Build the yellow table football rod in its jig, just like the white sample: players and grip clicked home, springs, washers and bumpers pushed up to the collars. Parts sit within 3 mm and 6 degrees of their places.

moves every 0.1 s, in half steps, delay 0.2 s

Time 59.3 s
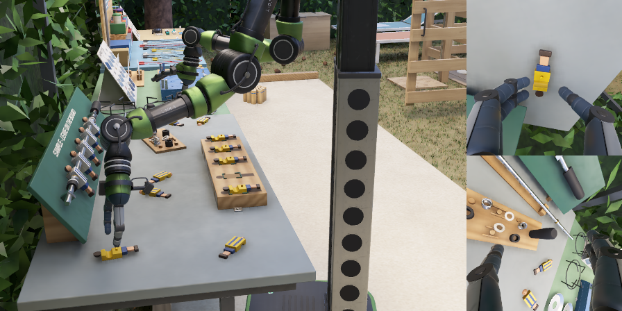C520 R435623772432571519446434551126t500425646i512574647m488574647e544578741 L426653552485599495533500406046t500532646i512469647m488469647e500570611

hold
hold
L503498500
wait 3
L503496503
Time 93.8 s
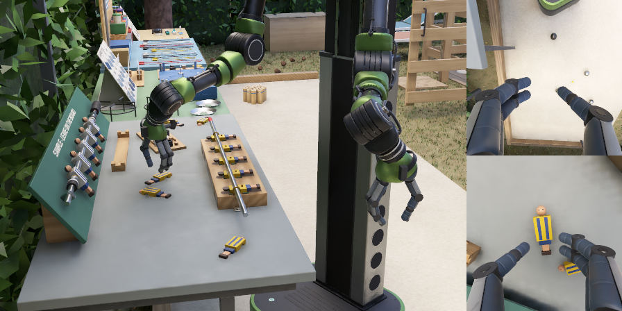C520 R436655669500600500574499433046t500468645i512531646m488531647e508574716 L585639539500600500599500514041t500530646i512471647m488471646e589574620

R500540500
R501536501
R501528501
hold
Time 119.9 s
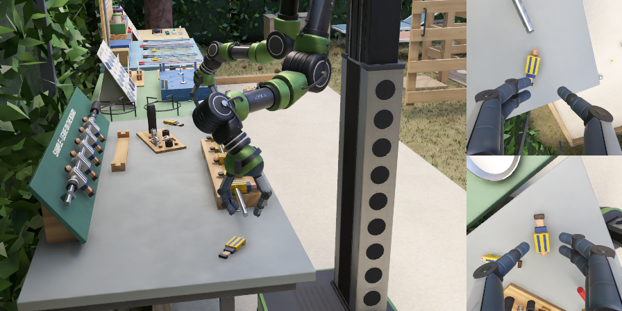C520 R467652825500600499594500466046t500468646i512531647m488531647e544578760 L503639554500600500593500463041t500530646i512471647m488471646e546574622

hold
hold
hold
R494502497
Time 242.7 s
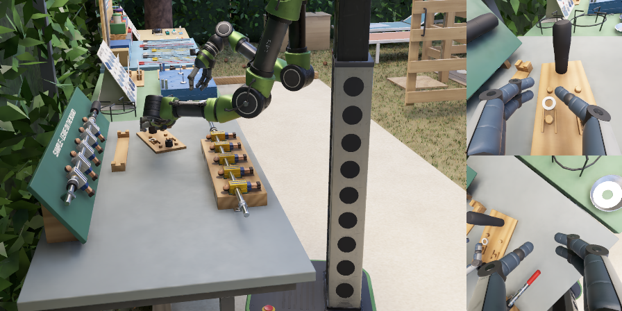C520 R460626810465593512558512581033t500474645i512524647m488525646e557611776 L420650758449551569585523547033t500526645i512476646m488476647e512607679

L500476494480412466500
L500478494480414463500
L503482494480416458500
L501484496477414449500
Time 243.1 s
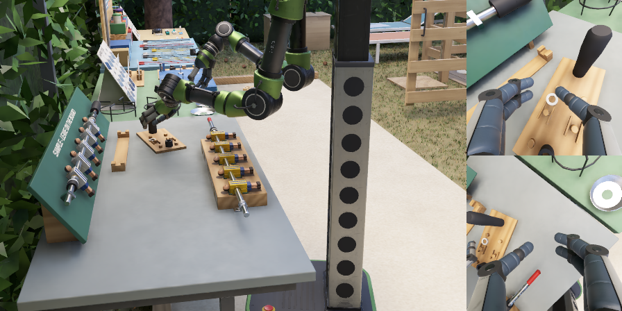C520 R460626810464593512558512581033t500474645i512524647m488525646e557611776 L420647756435566537563519575034t500526645i512475646m488475647e520608680

L501484496477412438500
L500488494477410430500
L501494493479412421500
L503504491482416418500
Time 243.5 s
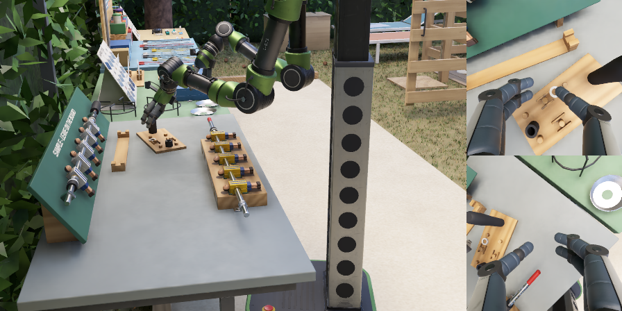C520 R460626810464593512558512581033t500474645i512524647m488525646e557611776 L420645755451587496523518596034t500526645i512475646m488475647e514606688

L504524490489436434500
L506542491494458455500
L506546494
L504538496
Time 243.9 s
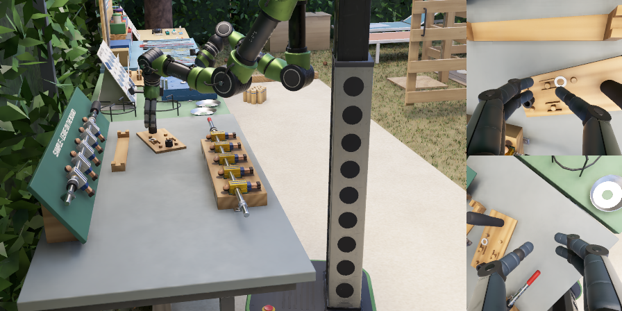C520 R460626810465593512558512581033t500474645i512524647m488525646e557611776 L420647753495597475490524597034t500526645i512475646m488475647e497595700

L503522497
hold
L501504499500500500500
hold
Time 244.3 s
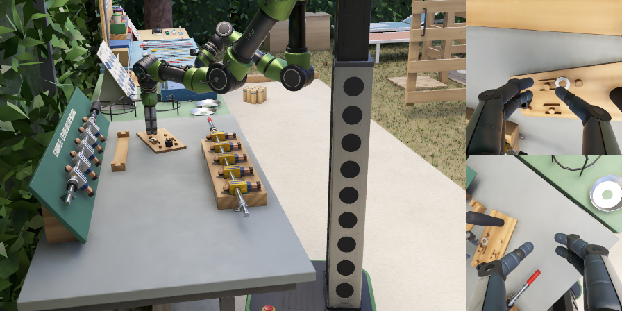C520 R460626810464593512558512581033t500474645i512524647m488525646e557611776 L421653753503597474486526596034t500526645i512475646m488475647e493593701

hold
hold
L501508499
L501516496
L501522496
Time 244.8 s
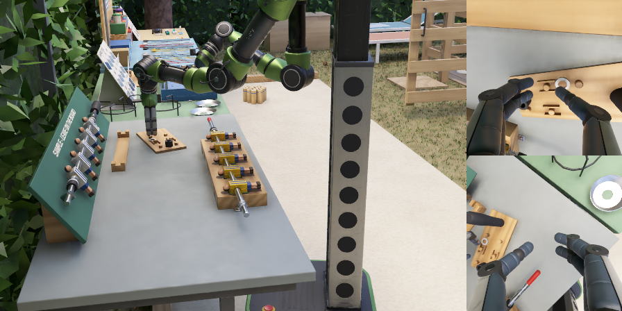C520 R460626810465593512558512581033t500474645i512524647m488525646e557611776 L421653753503597474486526596034t500526645i512475646m488475647e493593701

L500522497
L501518499
L501514499
L501510499
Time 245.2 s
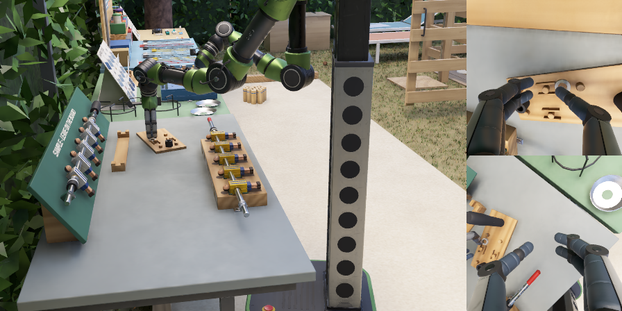C520 R460626810464593512558512581033t500474645i512524647m488525646e557611776 L421656753504597474486526596034t500526645i512475646m488475647e493593701

L503508497
hold
hold
hold
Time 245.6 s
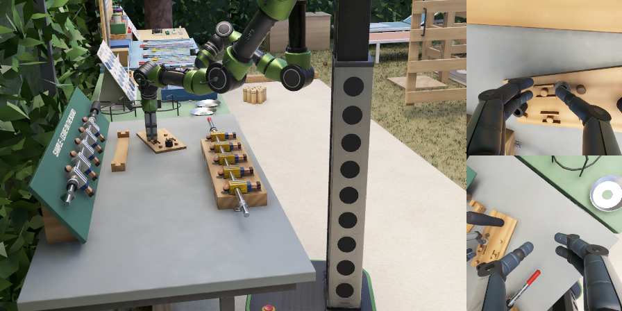C520 R460626810464593512558512581033t500474645i512524647m488525646e557611776 L421659753503597474486526596034t500526645i512475646m488475647e493592701

hold
hold
L497498500
L492498500
L484498499
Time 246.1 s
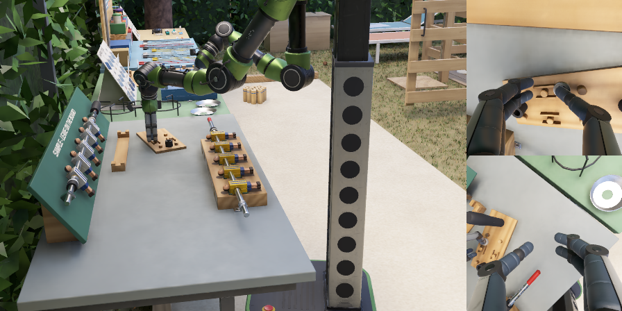C520 R460626810464593512558512581033t500474645i512524647m488525646e557611776 L421659753503597474486526596034t500526645i512475646m488475647e493592701

L479498496
L474498492
L474498489
L474498486
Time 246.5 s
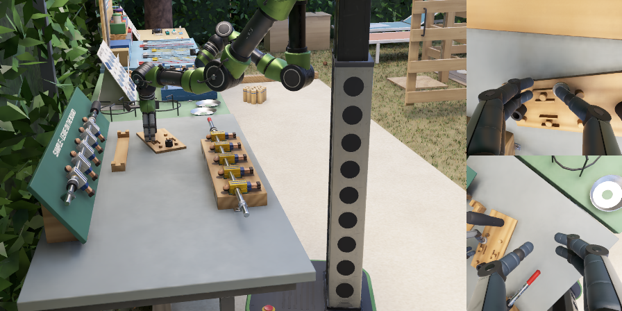C520 R460626810464593512558512581033t500474645i512524647m488525646e557611776 L419659753503597474486526596034t500526645i512475646m488475647e491591702

L476498485
L477498486
L483498489
L489498492
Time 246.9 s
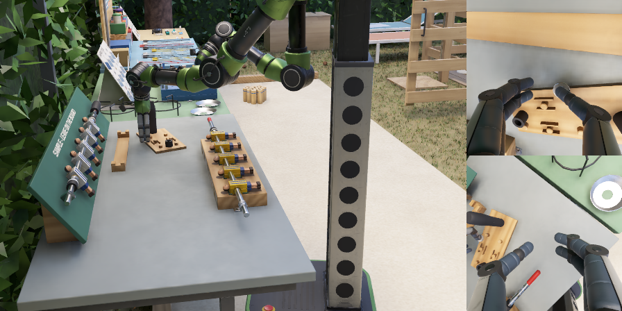C520 R460626810464593512558512581033t500474645i512524647m488525646e557611776 L414659751503597474486526596034t500526645i512475646m488475647e487588702

hold
hold
L501498499
hold
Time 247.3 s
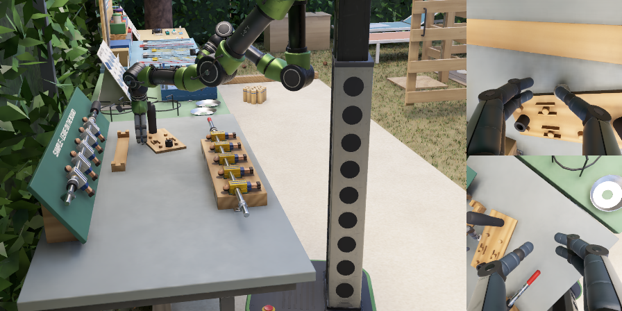C520 R460626810464593512558512581033t500474645i512524647m488525646e557611776 L412659750503597474486526596034t500526645i512475646m488475647e485587702

hold
L503488500
L501480501503498500500
L500480508513498504500
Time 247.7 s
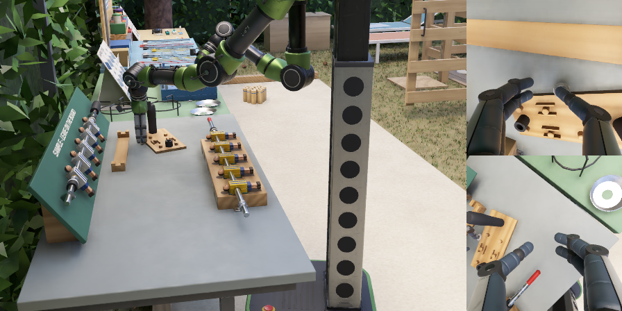C520 R460626810464593512558512581033t500474645i512524647m488525646e557611776 L412659750503597474486526596034t500526645i512475646m488475647e485587702

L496490516526498505500
L496500521534498508500
L495506523538496509500
L496510518530496507500
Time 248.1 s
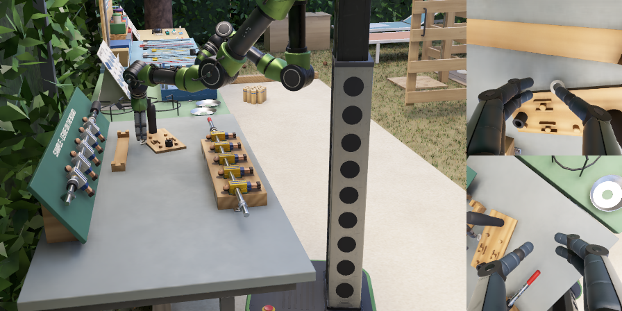C520 R460626810464593512558512581033t500474645i512524647m488525646e557611776 L412657752502598482485518597034t500526645i512475646m488475647e487589701

L497514514520498505500
hold
hold
hold
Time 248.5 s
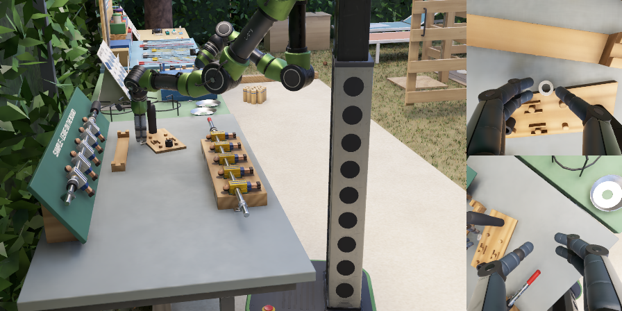C520 R460626810464593512558512581033t500474645i512524647m488525646e557611776 L411659755498600497483503599034t500526645i512475646m488475647e489592697

hold
hold
L500506500499500504500
L500512500496502507500
L501518501496502507500
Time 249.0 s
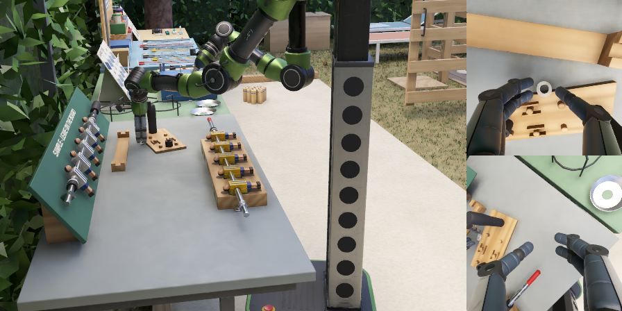C520 R460626810464593512558512581033t500474645i512524647m488525646e557611776 L410659756498600498483502599034t500526645i512475646m488475647e489592697

L503518500
L503516500
L501510499
L501506499
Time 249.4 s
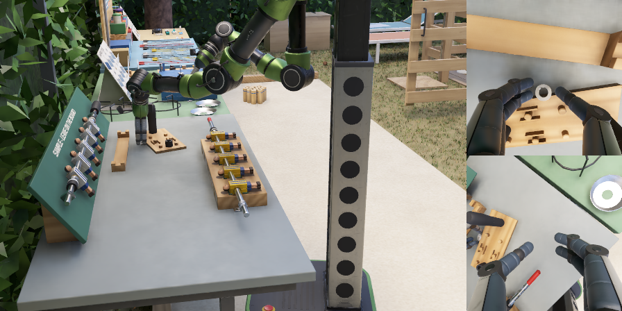C520 R460626810464593512558512581033t500474645i512524647m488525646e557611776 L410662756495600496484503599034t500526645i512475646m488475647e490592698

hold
hold
hold
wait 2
L503500497t500501501
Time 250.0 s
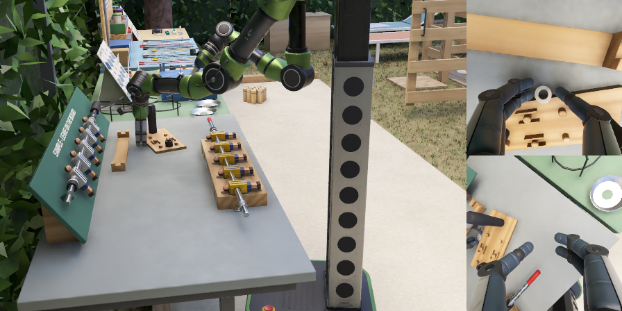C520 R460626810464593512558512581033t500474645i512524647m488525646e557611776 L410663756494600496484503599034t500526645i512475646m488475647e490592698

L504500496t500497501i500504500m500504500
Lt500496500m500505500
Lt500494500i500505500m500505500
Lt500494500i500504500m500505500
Lt500497499i500502499m500502499
Lt500494498i500504499m500505499
L503498497t500494497i500504499m500505498
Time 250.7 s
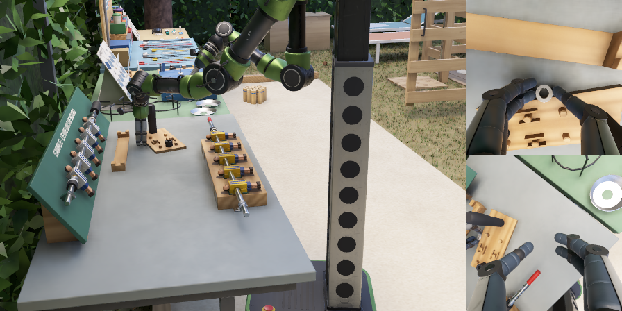C520 R460626810464593512558512581033t500474645i512524647m488525646e557611776 L410663756494600496484503599024t500521646i512480646m488480647e490592698

L503486497t500495498
L503472497t500496499m500506499
L501462499m500507498
L501464499
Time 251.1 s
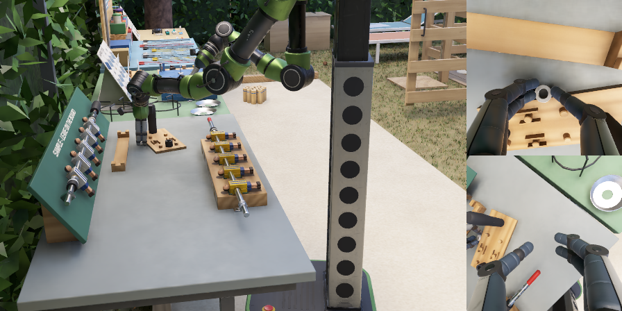C520 R460626810465593512558512581033t500474645i512524647m488525646e557611776 L410663756495600496484503599019t500518644i512484645m488480647e490592698

L501472499i500501500
hold
hold
hold
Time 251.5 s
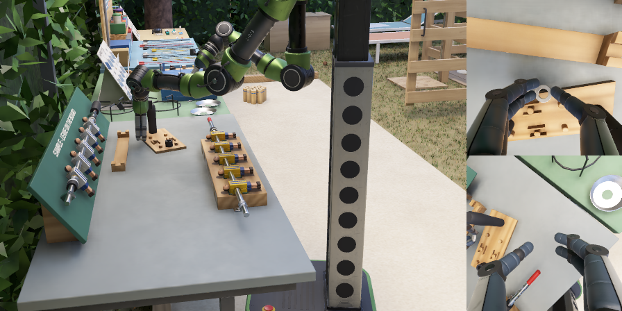C520 R460626810464593512558512581033t500474645i512524647m488525646e557611776 L410658756494600496484503599019t500518645i512485645m488481647e491593697

hold
L505494483500498500500
L511488463501496499500
L519480432503492497500
L527470404503488497500
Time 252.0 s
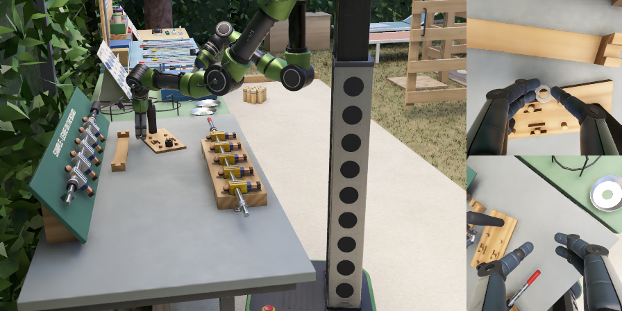C520 R460626810465593512558512581033t500474645i512524647m488525646e557611776 L410657755495600496484503599018t500518645i512485645m488481647e491593697

L535464378504484496500
L542458365504482496500
L545456359503482494500
L547456358501482496500
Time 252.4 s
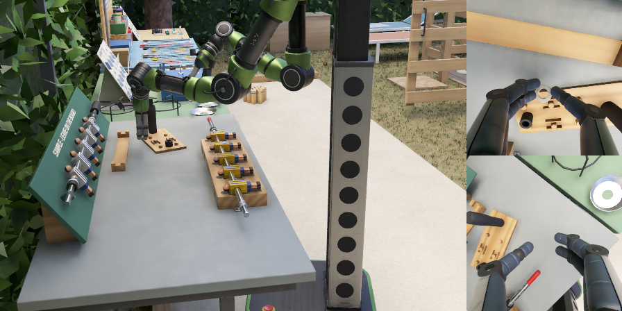C520 R460626810464593512558512581033t500474645i512524647m488525646e557611776 L414653743496600497479502598018t500518645i512485645m488481647e498599689

L544458367501482496500
L540462377501484496500
L534468396501486496500
L529474416500488497500
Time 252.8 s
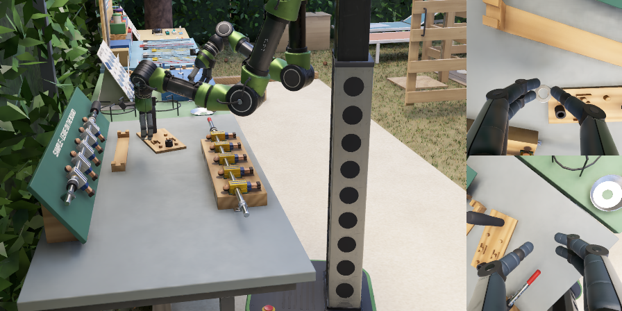C520 R460626810464593512558512581033t500474645i512524647m488525646e557611776 L421646721498600499469500595018t500518645i512485645m488481647e508605679

L521482442
L514488460500494500500
L508492477
hold
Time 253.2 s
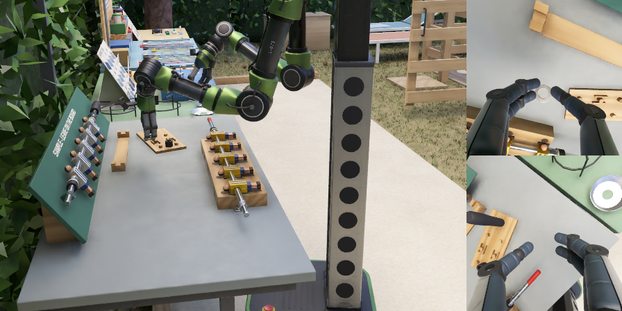C520 R460626810464593512558512581033t500474645i512524647m488525646e557611776 L425642706500600500462500593018t500518645i512485645m488481647e514608674

hold
hold
hold
B497502500
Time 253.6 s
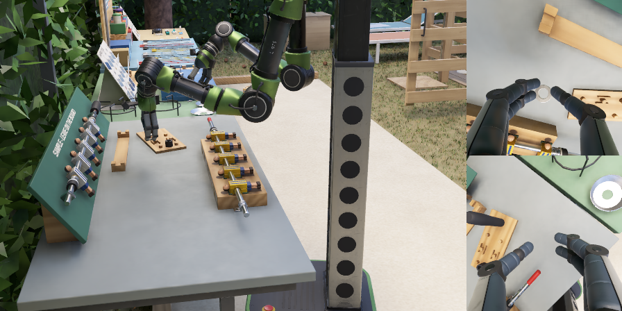C520 R460626810464593512558512581033t500474645i512524647m488525646e557611776 L426641704499600500461499592018t500518645i512485645m488481647e516608673

B489508500
Lm500508498 B477517500
L508496494500500500500 B466526499
B458532499
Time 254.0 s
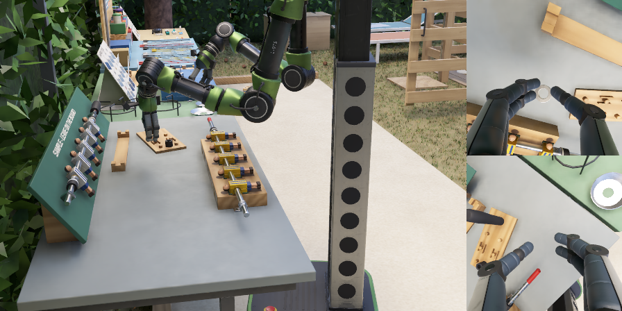C520 R461627809465593512558512581033t500474645i512524647m488525646e559611774 L427641703500600500461500592018t500518645i512485645m488481647e517608672

B453536499
B451536499
B454535499
B460530500
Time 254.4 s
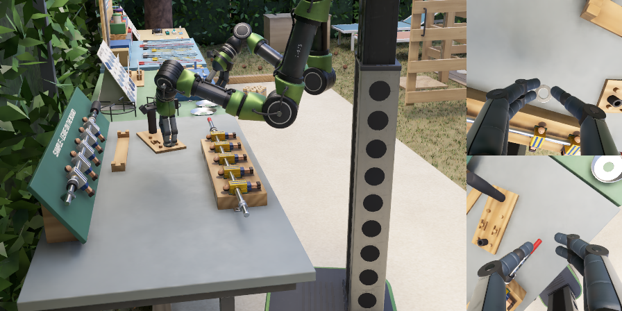C520 R477626794464593512558512580033t500474645i512524647m488525646e574611759 L443641688500600500461500592018t500519645i512485645m488481647e532608657

B469524500
B480515500
B491507500
hold
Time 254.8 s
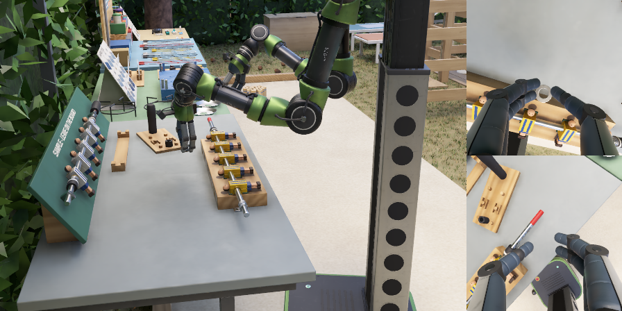C520 R493626779464593512558512580033t500474645i512524647m488525646e589611745 L459641673500600500461500592018t500519645i512485645m488481647e547608642

hold
hold
hold
hold
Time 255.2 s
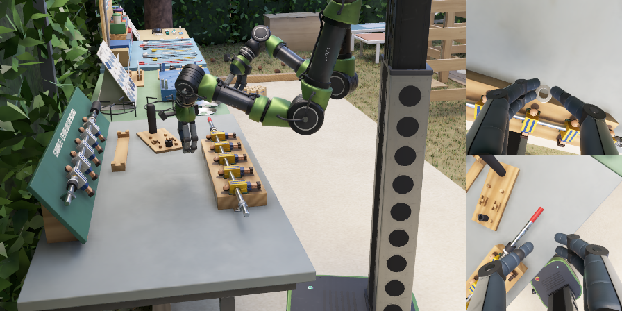C520 R494627778465593512558512580033t500474645i512524647m488525646e591611743 L460641672500600500461500592018t500519645i512485645m488481647e549608640

hold
hold
hold
hold
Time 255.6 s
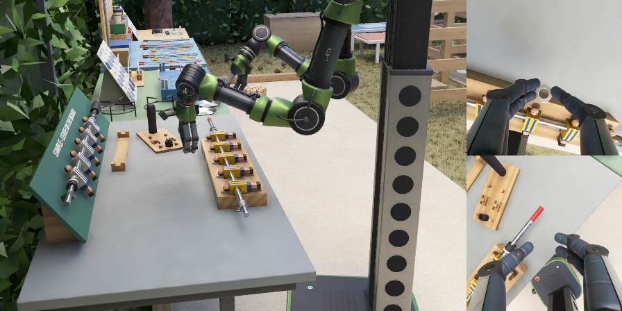C520 R495626777464593512558512580033t500474645i512524647m488525646e592611743 L461641671500600500461500592018t500519645i512485645m488481647e549608640

hold
hold
hold
L505498480506496497500
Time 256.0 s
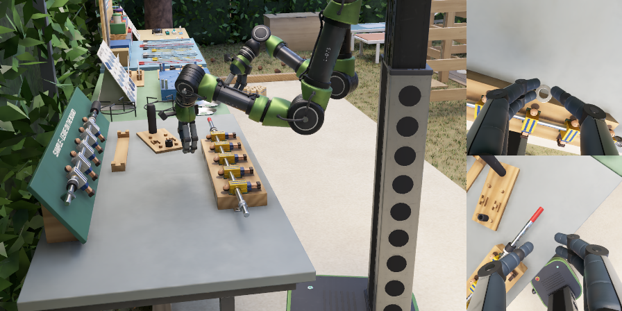C520 R494626778465593512558512580033t500474645i512524647m488525646e591611743 L460641671500600500461500592018t500519645i512485645m488481647e549608640

L509496456513492493500
L516496415524484484500
L524494381532476478500
L531494351539470474500
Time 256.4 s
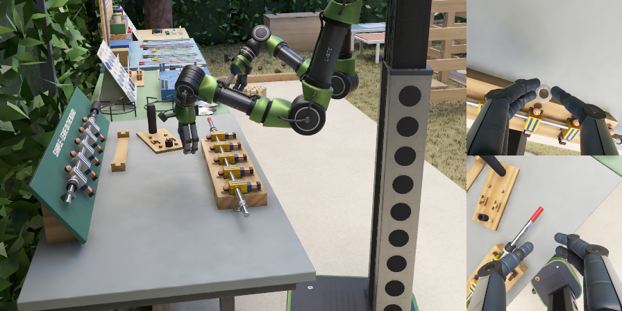C520 R494626778465593512558512580033t500474645i512524647m488525646e591611743 L461641668502600504459498591018t500519645i512485645m488481647e550608640

L538494336544466473500
L541494330542466474500
L542494328541466476500
L542494328538466478500
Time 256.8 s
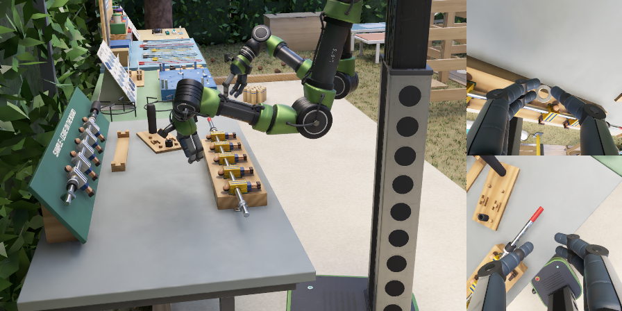C520 R494626777464593512558512580033t500474645i512524647m488525646e591611743 L465640649512597523446487583018t500519645i512485645m488481647e551608633

L545496328537464480500
L546498330534464483500
L550502331530464484500
L552504333528464486500
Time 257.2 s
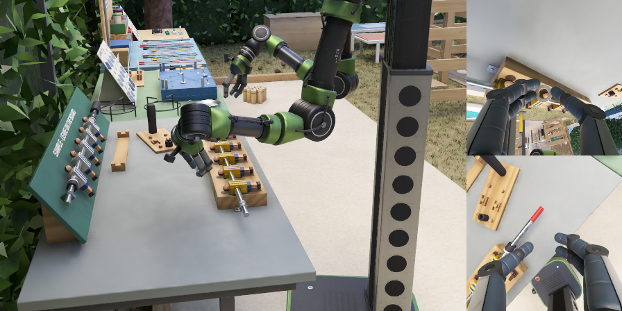C520 R494626777464593512558512580033t500474645i512524647m488525646e591611743 L472639619516586549427477565018t500519645i512485645m488481647e550608624

L555508333527462487500
L558510335525462488500
L563516338523462488500
L573526345524460490500
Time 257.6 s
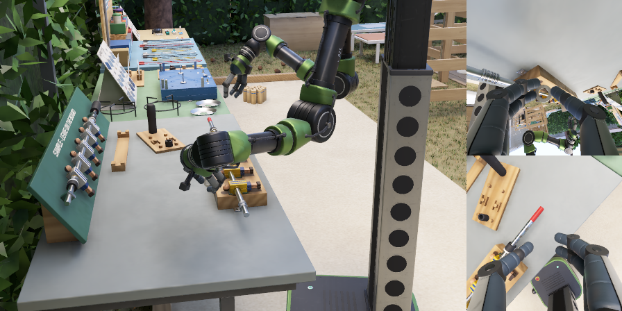C520 R494626777464593512558512580033t500474645i512524647m488525646e591611743 L480640593511575565414474544018t500519645i512485645m488481647e549605613

L585538359524460490500
L596556393527460493500
L600568432525464494500
L580562484521474496500
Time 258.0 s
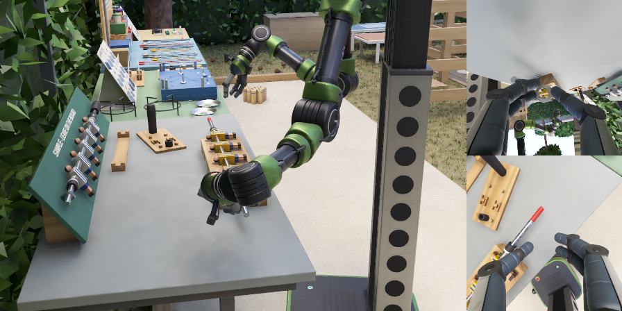C520 R494626777465593512558512580033t500474645i512524647m488525646e591611743 L491644569499564576406474521018t500519645i512485645m488481647e550600598

L551546522514484497500
L524526541
L509512540
L503502525
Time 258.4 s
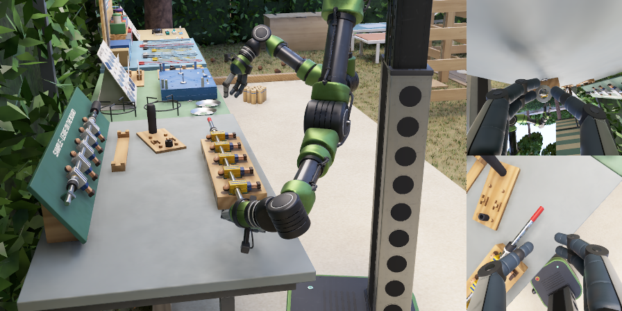C520 R494626777464593512558512580033t500474645i512524647m488525646e591611743 L502653565489555583403475504018t500519645i512485645m488481647e556599594

hold
hold
hold
hold
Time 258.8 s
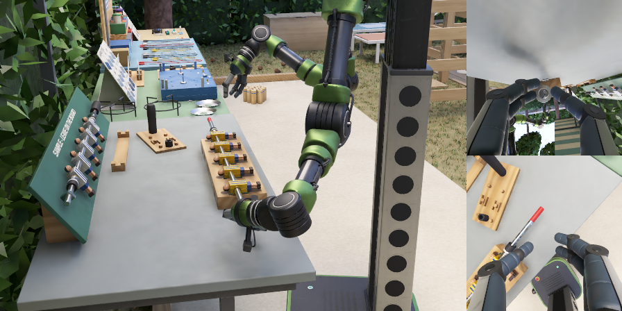C520 R494626777465593512558512580033t500474645i512524647m488525646e591611743 L503654569489555583403475503018t500519645i512485645m488481647e557602598

hold
hold
hold
L501498504
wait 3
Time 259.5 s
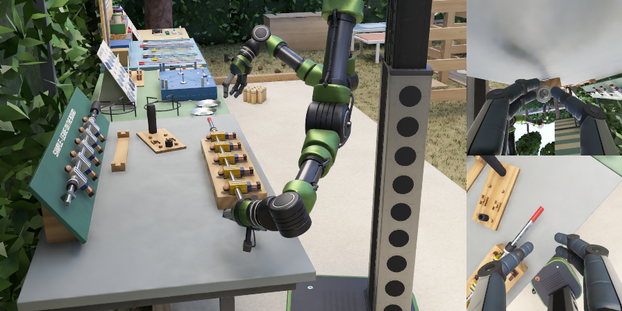C520 R494626777465593512558512580033t500474645i512524647m488525646e591611743 L503654569489555583403475503018t500519645i512485645m488481647e557602599

hold
L507498504501498499500
L513498507503498497500
L513498507
L510498504
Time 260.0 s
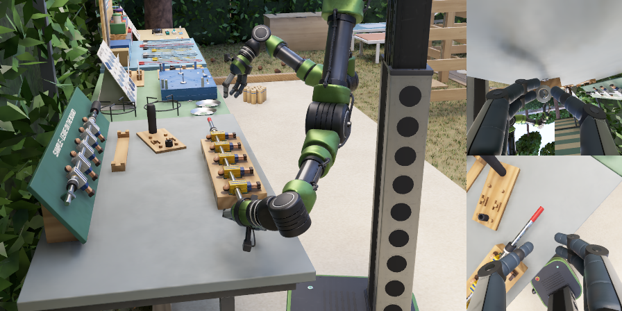C520 R494626777465593512558512580033t500474645i512524647m488525646e591611743 L503654570489555583403475503018t500519645i512485645m488481647e557602599

L506498503500500497500
hold
hold
L501498501500500500500
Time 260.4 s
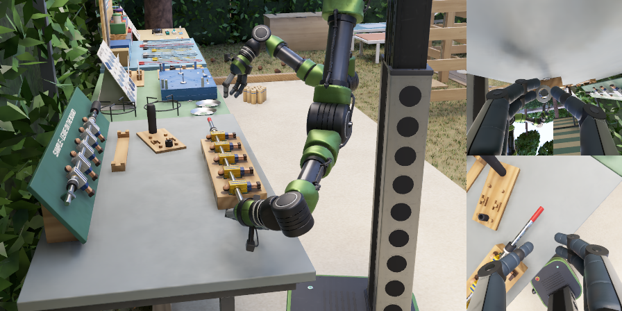C520 R494626777465593512558512580033t500474645i512524647m488525646e591611743 L504654570489554583403477502018t500519645i512485645m488481647e558603600

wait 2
L503498503499502501500
L503498506497502500500
L502500510
L500500514
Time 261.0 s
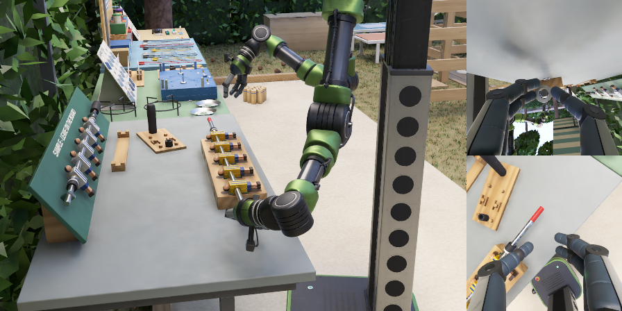C520 R494626777465593512558512580033t500474645i512524647m488525646e591611743 L504654571489554583403477502018t500519645i512485645m488481647e558603600

L502498516
L502498516
L502498516
L500498514
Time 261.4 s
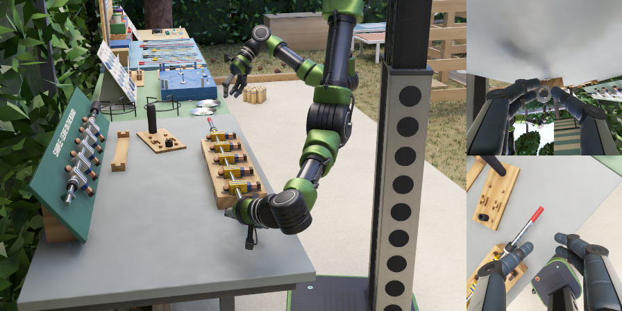C520 R494626777465593512558512580033t500474645i512524647m488525646e591611743 L504655572490555583403477503018t500519645i512485645m488481647e558603602

hold
L501498507
hold
hold
